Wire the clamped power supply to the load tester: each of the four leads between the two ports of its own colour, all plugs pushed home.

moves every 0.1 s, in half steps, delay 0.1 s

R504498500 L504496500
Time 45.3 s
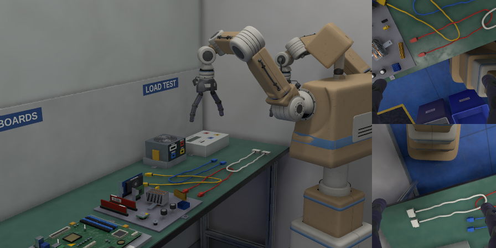C514 R607604702500600500419500441126t500426646i500574647e661527719 L518592639500600500581500559126t500575646i500426647e552521594

R504492500 L504492500
R504480498e488498506 L504480498e510474506
R504466498e482488512 L504464498e516452506
R504452500e482476510 L504450500e516442508
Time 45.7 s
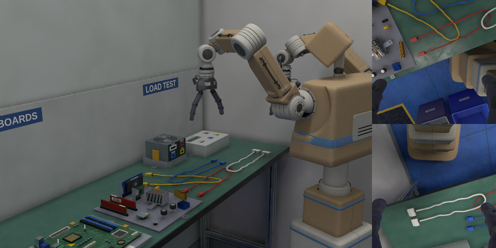C514 R607601702500600500419500441126t500426646i500574647e660526719 L518590639500600500581500559126t500575646i500426647e553519595

R504444500e486470502 L504442500e512444510
R504448500e488468500 L502446500e506452506
R504452498e492464498 L502450500e500456504
R502452498e496460496 L504452498e498458504
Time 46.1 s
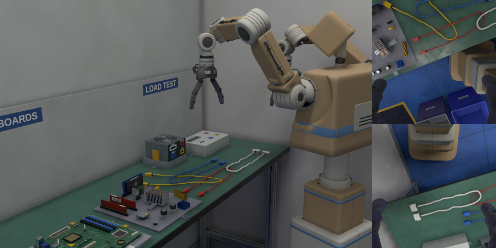C514 R607590702500600500419500441126t500426646i500574647e658520721 L518579639500600500581500559126t500575646i500426647e556507596

R504454500e498458496 L504454500e498458502
R504458500e498458498 L504456500e496458504
R504462500e496462500 L504460500e494460502
R504472500e494470504 L504472500e490468498
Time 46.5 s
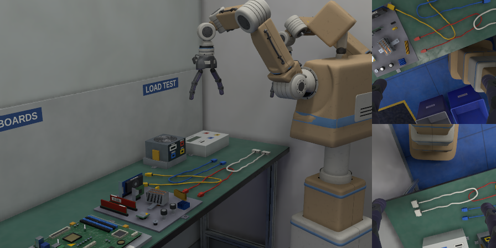C514 R607580702500600500419500441126t500426646i500574647e658509721 L518569639500600500581500559126t500575646i500426647e556495596

Re496486502
hold
hold
hold
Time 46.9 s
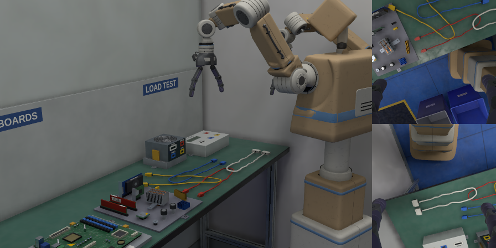C514 R607579702500600500419500441126t500426646i500574647e657507721 L518568640500600500581500559126t500575646i500426647e555493595

hold
L504496500502496498500
L506500504504490496500
L510512516510472486500
L514524526516454476500
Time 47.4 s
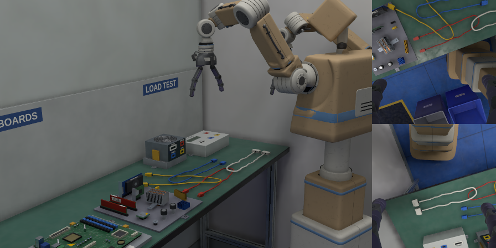C514 R607579702500600500419500441126t500426646i500574647e657507721 L519568640502600501579498562126t500575646i500426647e554494595

L514532532522442470500
L516536536522438468500
L518538540522438468500
L522542544522438466500
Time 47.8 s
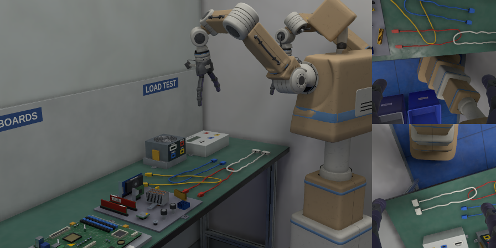C514 R607579702500600500419500441126t500426646i500574647e657507721 L521574647518597518548475584126t500575646i500426647e544504588

L522544548522440466500
L520546550522440464500
L520546550522440464500
L520548550522440464500
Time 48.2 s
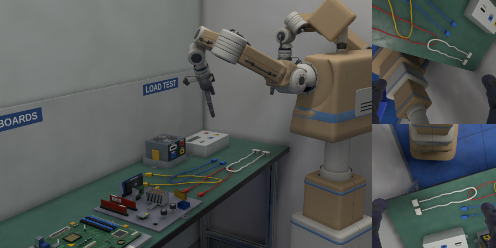C514 R607579702500600500419500441126t500426646i500574647e658507721 L525584658528586543499456590126t500575646i500426647e534525578

L520548552522442462500
L520546552522444460500e490686498
L522546552522444460500e510688510
L520544548520442460500
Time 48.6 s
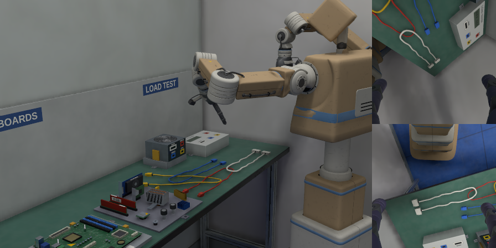C514 R607579702500600500419500441126t500426646i500574647e658507721 L529594669527569567450450571126t500575646i500426647e530558573

L518540546520442460500
L518538544522442458500
L516536540522444460500
L514534538522444460500
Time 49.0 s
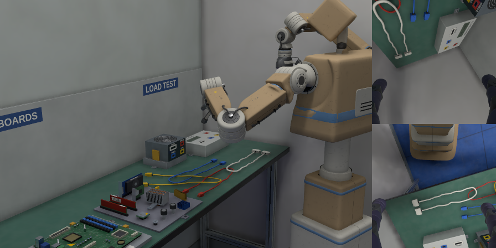C514 R607579702500600500419500441126t500426646i500574647e658507722 L532603680513552585414464535126t500575646i500426647e539589575

L514530538524444458500
L514528536524444458500
L514526534522446460500
L512522532518452464500
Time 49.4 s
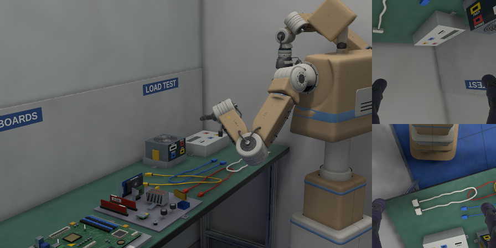C514 R607579702500600500419500441126t500426646i500574647e657507721 L534610688490536593401491493126t500575646i500426647e557610578

L508516526514466474500
L506510518508480486500
L504504508504490494500
hold
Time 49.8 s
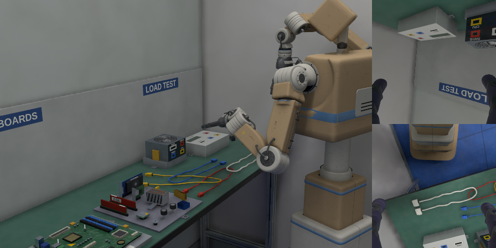C514 R607579702500600500419500441126t500426646i500574647e657507721 L534614694473531591406513467126t500575646i500426647e575621587

hold
hold
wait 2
L504496500
L506494500
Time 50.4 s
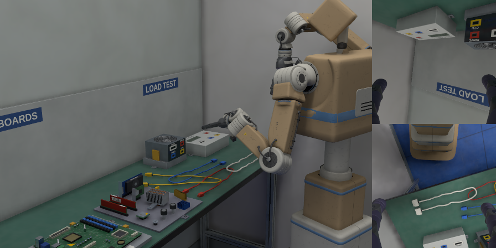C514 R607579702500600500419500441126t500426646i500574647e657507721 L535614694471530591407514466126t500575646i500426647e577622588

hold
hold
hold
Re506490492
Re514476484
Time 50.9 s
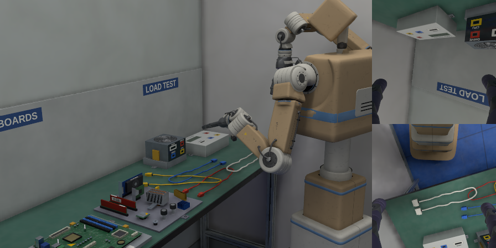C514 R607579702500600500419500441126t500426646i500574647e657507721 L535614694472530591407514466126t500575646i500426647e577622588

Re520470480
Re522470476
Re522472476
Re516478480
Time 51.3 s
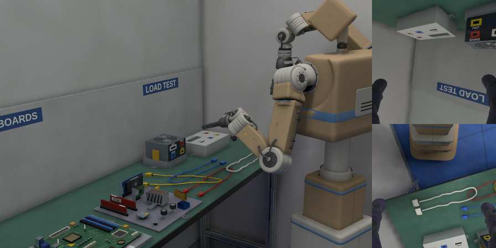C514 R607579702500600500419500441126t500426646i500574647e661501717 L535614694472530591407514466126t500575646i500426647e577622588

hold
hold
hold
B500501501
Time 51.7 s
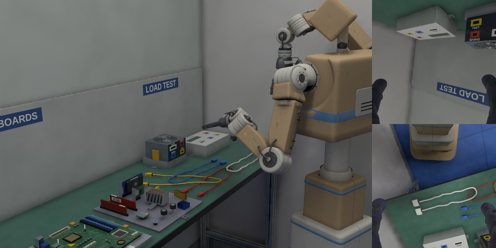C514 R607579702500600500419500441126t500426646i500574647e663498715 L535614694472530591407514466126t500575646i500426647e577622588

B502506508
L502496498 B505516520
B509528534
B512540546
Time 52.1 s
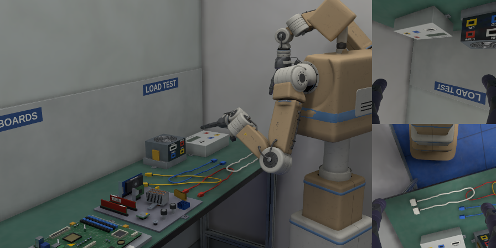C514 R604578700500600500421500439126t500426646i500574647e659499714 L532614691469530590408514464126t500575646i500426647e575622585

B514549557
B515555566
B516560572
B517564575
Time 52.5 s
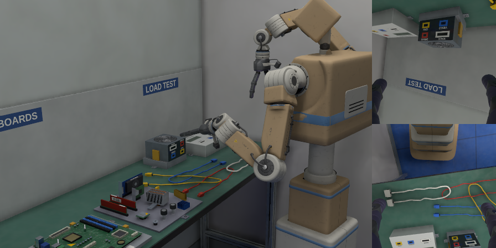C514 R576579684500600500432500427126t500426646i500574647e629499706 L506614663455531584415514449126t500575646i500426647e567622565

B517564576
B517565577
B517561573
B515555565
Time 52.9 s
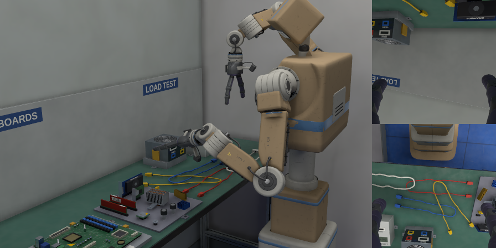C514 R544579654500600500449500414126t500426646i500574647e591498688 L481614618438530572428514432126t500575646i500426647e562622537

B513546555
B511539546
B508527532
B505516519
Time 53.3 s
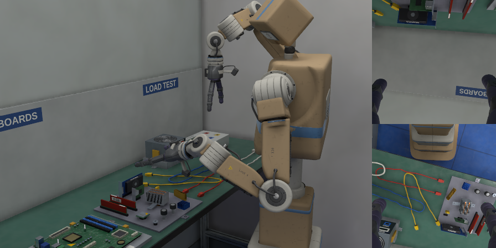C514 R525579627500600500465500406126t500426646i500574647e565498670 L469614581426530560441514421126t500575646i500426647e562622516

hold
hold
hold
hold
